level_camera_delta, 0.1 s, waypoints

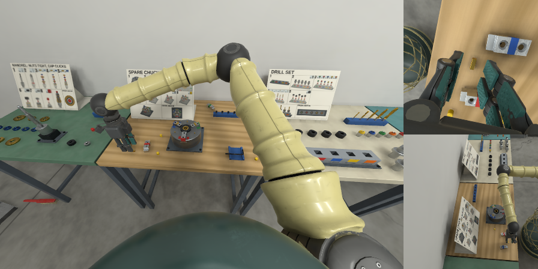R -362 508 435, -1 100 1, 2 -1 100, 35. Base. Head -15 45. Camera 1425, 0 71 71, 100 0 0

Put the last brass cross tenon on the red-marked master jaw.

R500505502500498500487 B500500500 E505498
